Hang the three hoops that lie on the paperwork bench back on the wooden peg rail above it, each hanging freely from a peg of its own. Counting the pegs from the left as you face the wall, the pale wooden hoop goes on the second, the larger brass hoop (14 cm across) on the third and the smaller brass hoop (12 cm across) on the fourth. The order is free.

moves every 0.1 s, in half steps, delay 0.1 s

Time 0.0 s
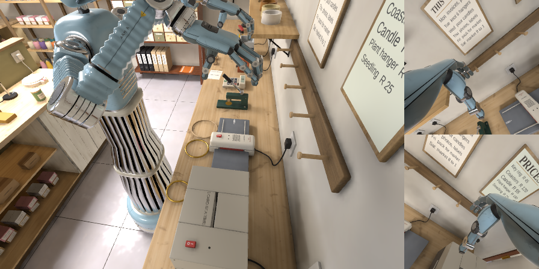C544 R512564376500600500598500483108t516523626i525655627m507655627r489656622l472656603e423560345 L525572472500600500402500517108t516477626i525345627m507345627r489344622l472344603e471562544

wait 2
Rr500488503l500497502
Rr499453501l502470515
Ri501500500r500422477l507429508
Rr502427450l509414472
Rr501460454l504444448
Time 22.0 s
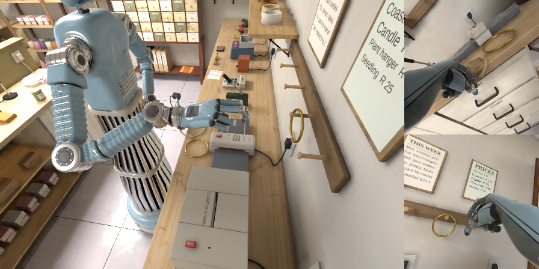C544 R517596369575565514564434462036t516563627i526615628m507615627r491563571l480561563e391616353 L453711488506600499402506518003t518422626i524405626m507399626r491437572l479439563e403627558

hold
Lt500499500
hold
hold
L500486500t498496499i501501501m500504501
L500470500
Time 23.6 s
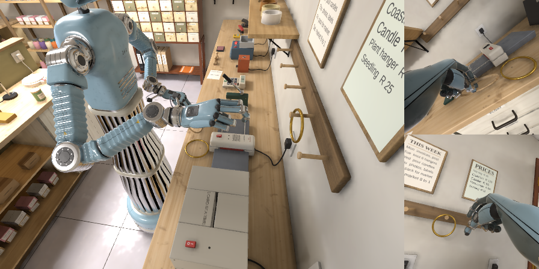C544 R517596369575565514564434462036t516563627i526615628m507615627r491563571l480561563e391616353 L465678486512599496402512516000t516415624i525406627m507406626r491438565l479439557e410618567

L554426492494498487500t500495498m500503500l500500497e539484503
L556426491494498487500t501494497m499504499r499499497l500499497e536486500
L558426490494498487500e534486499
L558424490493498486500i499505499r499498498l500499498e535486498
L559424492492498484500i499504499e537486498
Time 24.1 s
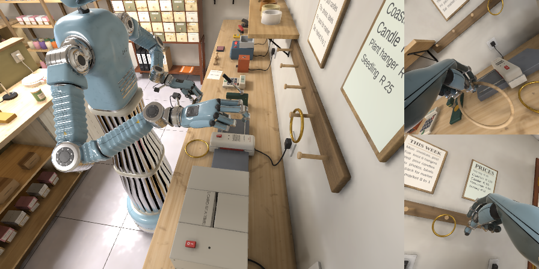C544 R517596369575565514564434462036t516563627i526615628m507615627r491563571l480561563e391616353 L481658483522597490404524513000t516414624i525407627m506406626r490438560l478438552e420613568

L561424492490496484500r500498499e537486496
L562424489490496484500r500498499e540486493
L562426489492498484500e537488491
L564428490492498482500e535490490
L564430490490496482500e534490488
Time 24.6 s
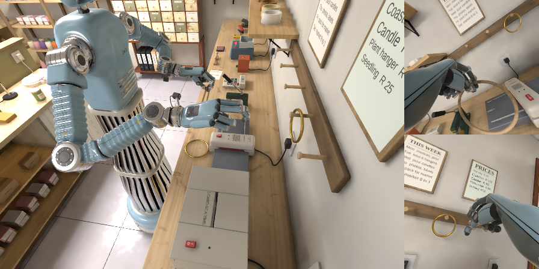C544 R517596369575565514564434462036t516563627i526615628m507615627r491563571l480561563e391616353 L498637480537592483408538508000t516414624i525408627m506407626r490435558l478437551e431609566

L567432492489496481500e535492484
L569436491489496481500i499505499
L572438488489496481500i499504499
L572438488488496479500
L574442489488498477500e531500474
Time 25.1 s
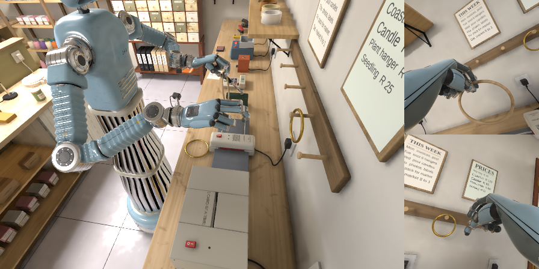C544 R517596369575565514564434462036t516563627i526615628m507615627r491563571l480561563e391616353 L519618477552582476416554500000t516414624i526408627m506407626r490435558l478438551e441608561

L577446490488496477500e534500471
L578448488488496479500t501494498
L580450487488496479500i499504498
L580454487491496480500
L580460487492498482500t501493497i499505498m500504499e537498455
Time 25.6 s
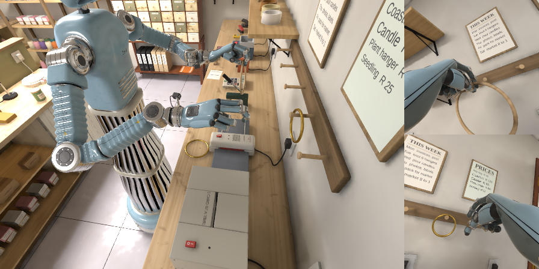C544 R517596369575565514564434462036t516563627i526615628m507615627r491563571l480561563e391616353 L541602473568566470429569491000t516414624i526408627m506407626r490435558l478438551e450608552

L576468488493498486500t501492497i498506499m500505499e536492458
L568478489495498491500e532492459
L557486488r500501502l502501502
L548492492i498506498m500506499r500500501l501500501
L536498494l501500500
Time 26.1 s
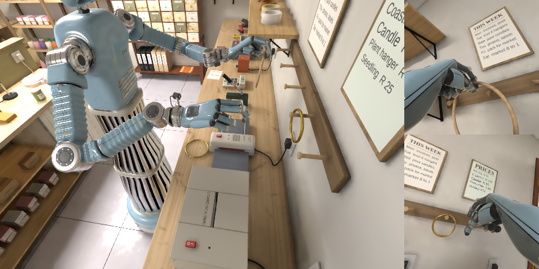C544 R518596369575565514564434462036t516563627i526615628m507615627r491563571l480561563e391616353 L562593469575557467436576486000t516414624i525409628m506407627r490435558l478438552e460607540

L524500496r499499499
L512500498l500500499
Lr500500499
Lr500500499
L498500501l501500499
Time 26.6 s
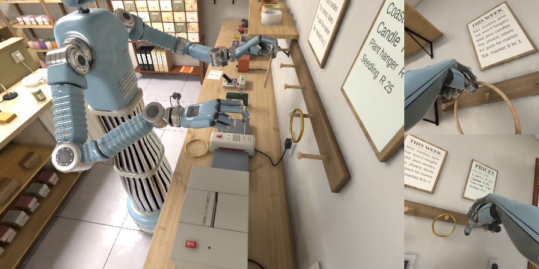C544 R518596369575565514564434462036t516563627i526615628m507615627r491563571l480561563e391616353 L568593468575557468436576486000t516414624i525409628m507408627r490435558l478438552e462606536

L500500500i499506498
L512500498
L528500495
L542498494498500501500t501491496m499506498
L551498493e523482469
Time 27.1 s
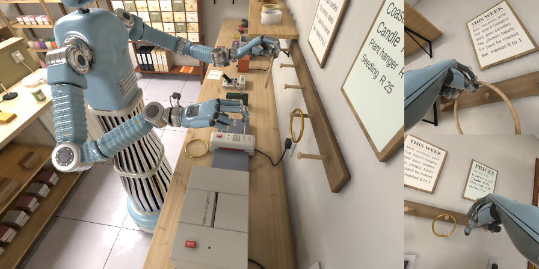C544 R517596369575565514564434462036t516563627i526615628m507615627r491563571l480561563e391616353 L571593468575557467436576486000t516414624i526410628m507408627r490435558l478438551e464605534

L552500492498500501500e524480466
L552500497496500501500
L543510508490500501500
L531520521484500503500
L519530525480500505500r500500501l501500501
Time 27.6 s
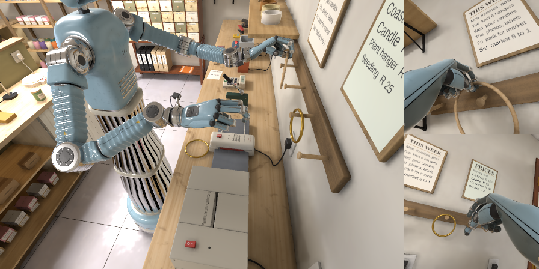C544 R518596368575565514564434462036t516563627i526615628m507615627r491563571l480561563e391616353 L585594466575556465436574483000t516414624i526410628m507408627r490435558l478438551e469602525

L509536520478500503500
L503538509480500503500
L500536500482500502500t500502501i499499500m500499500
L499530496484498503500i499497500r500501505l501501504
L499522496488498502500r500501508l501501506
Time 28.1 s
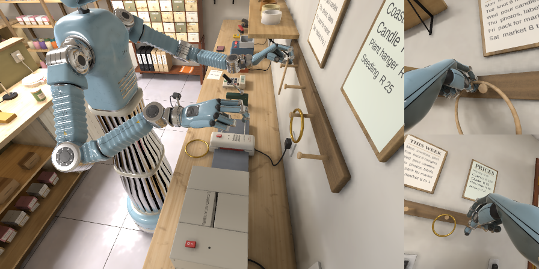C544 R518596369575565514564434462036t516563627i526615628m507615627r491563571l480561563e391616353 L588603470573551454433568469000t516414624i526409628m507407628r490436559l479438552e467607520

L499510498t501498499i500502499m500501499l501501506
Lt501494498i499504498m500504498r500500502l501500501
Lt501492497i499505498m500505498r500500496l501500497
Lr500500496
Lt501500500i500500499m500501500r499500496l501500497
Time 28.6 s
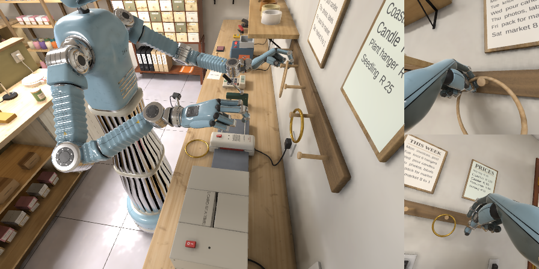C544 R517596369575565514564434462036t516563627i526615628m507615627r491563571l480561563e391616353 L588606469572549452433565465000t516414624i526408628m507407627r491437565l479439557e466608518

Lt500502501i500499500m499500500r499500502l501500501
Lr500500505l501500504
L498498501t500497499i499502499m500502499r500500503l501500503
Lt500499499i499501499m500501499l501500500
Lt500499500m500501500r499500500l501500500
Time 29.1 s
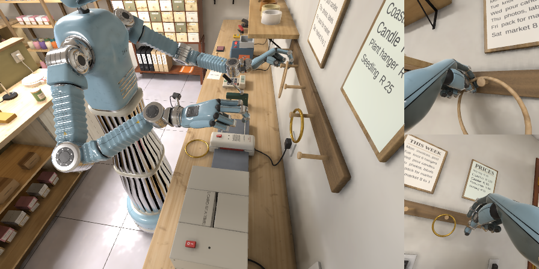C544 R517596369575565514564434462036t516563627i526615628m507615627r491563571l480561563e391616353 L588606469572549452433565465000t516415625i526406628m506406627r491437566l480439558e466608518

Lt500499500i499502500r500500501
Lr500500501
L500498500r500500499l500500499
R497502503501500502500t500503499i500496500m500496500 L499496503t501500500i500499499m500499499r500500499l500500499
R494506508499500503500 L499494503t500508502i501491500m501491500r500500502l501500502
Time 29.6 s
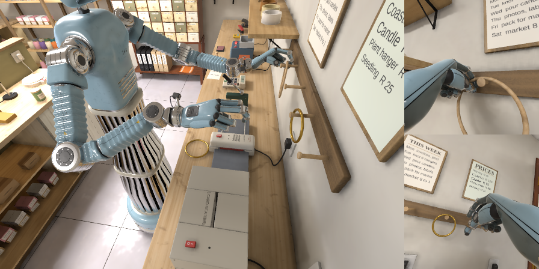C544 R518596369575565514564434462036t516563627i526615628m507615627r491563571l480561563e391616353 L588606469572549452433565465000t516415625i525407628m506406628r491437566l479439558e466608518

R490514514498500505500t500503499 L494490508t500517503i501485500m500486500l501501503
R486524522498498507500t500501500 L490482514t500517502i500481500m500481500r499499504l501501504e498494526
R480534533498498511500t500504500i500497499m500497499r500500498l500500498 L482476521r500500503l501500502
R473544543496498514500t500501500i500499500m500499500r499500500l501500500 L472470529t500507501r500500503l501499502
R468554554496496518500r500500501l500500501e486504503 L452470534503502501500t499508501
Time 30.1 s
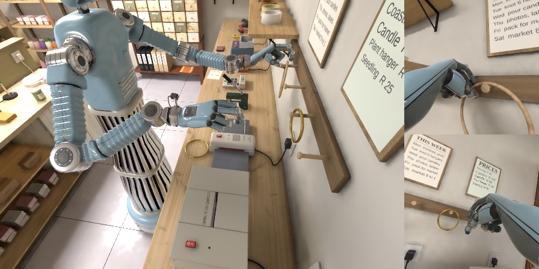C544 R514602374570570513569437463027t516567627i526611627m507611627r491563571l480561562e389617353 L586602472573549452433565465029t516432627i526387628m507387627r490437569l479440562e466608524

R466560561496496520500i500501500r500500501e490504501 L430474531507502502500
R463566564495496521500e492510507 L416484527512504504500t500504498
R461568564493496523500l501500500 L407492524517506505500t501496498
R463566564495496523500 L404496521517506505500e454482582
R463566564495496523500 L407498520515504505500e458476574
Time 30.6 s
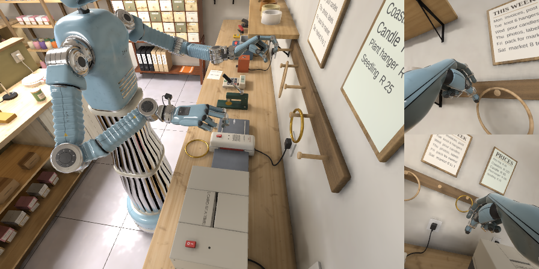C544 R504620390556582511580450468027t516567626i526611627m507610627r491563572l479560563e386620356 L566597480570556455430566473039t516440628i526385627m507385627r491436571l480440563e456608545

R462568562495494523500 L417498518514504504500e460476563
R462568562495494523500 L429498514512504504500
R463566564495496523500 L441496512510504505500
R465568563495496523500 L453498512510504503500
R465568563495496523500e512526534 L467498509
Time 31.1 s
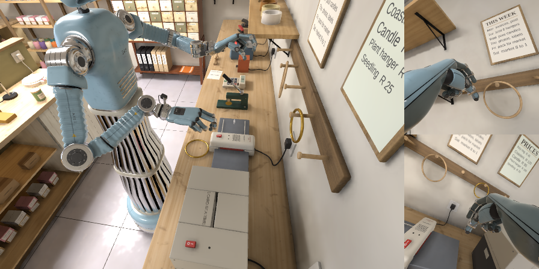C544 R493639408537593509590467473027t516567626i526611627m507610627r491563572l480560563e385627364 L544596485566564460427566483036t516437627i526385627m507385627r491436571l480440563e446602561

R463568564493496523500 L479498505503502501500
R465568563493494523500 L488500502
R464568566495494523500
R463570564497496522500
R462570562495496523500e505522545
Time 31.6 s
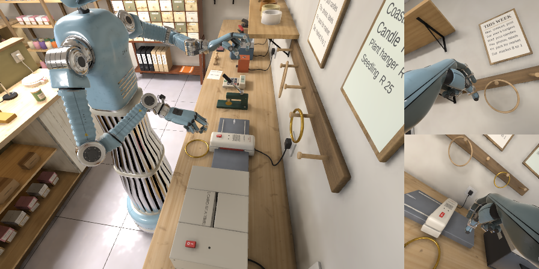C544 R482659425516599505597485479027t516567626i526611627m507610627r491563572l480560563e387635376 L538596487565565461426565486036t516437627i526385627m507385627r491436571l480440563e443600565

R463572559495496521500e504518543
R464574555496496518500e497516541 L499500498502500499500
R465576546499498515500e491514535
R469574532500498511500e488510525 L500498500500500500500
R473568520500498506500e484506516
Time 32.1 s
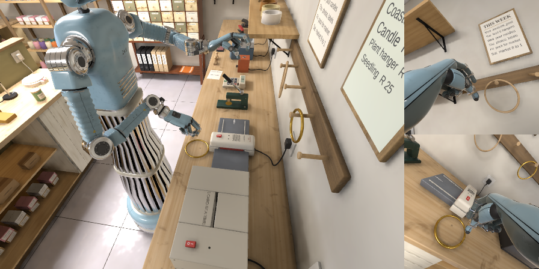C544 R471680441498600501598502481027t516567626i526611627m507610627r491563572l480560563e387641388 L538596487565566462426566486036t516437627i526385627m507385627r491436571l480440563e443600565

R480558509
R484546503
R488534502
R492520501500500500500
hold
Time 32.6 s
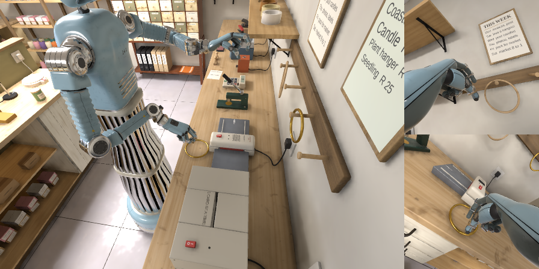C544 R465695444495600501598505482027t516567626i526611627m507610627r491563572l480560563e382642391 L539596487565566461426566486036t516437627i526385627m507385627r491436571l480440563e443600565

R500502500
hold
hold
R499512498
R497528499
